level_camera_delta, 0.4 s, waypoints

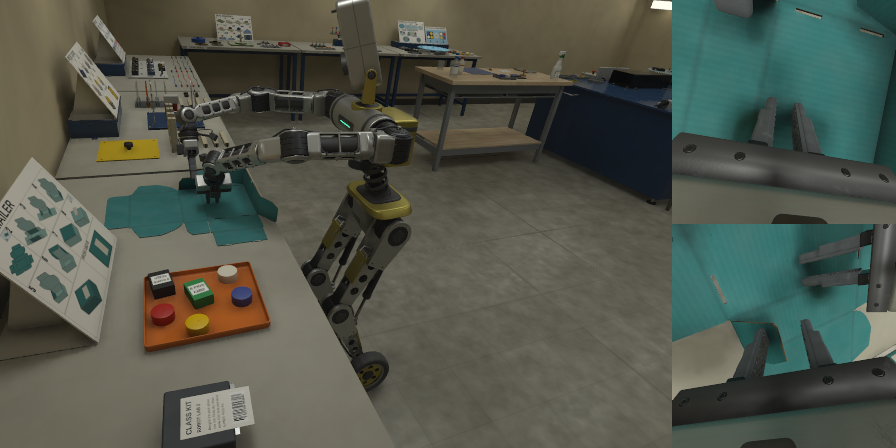R -449 635 1359, 17 90 -41, 34 -44 -83, 40. L -371 690 1300, -20 86 47, 92 1 39, 19. Base. Camera 708, 4 50 86, 100 -9 0

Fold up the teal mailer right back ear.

R509531476497500499500 L503513499499501499501 B500500500
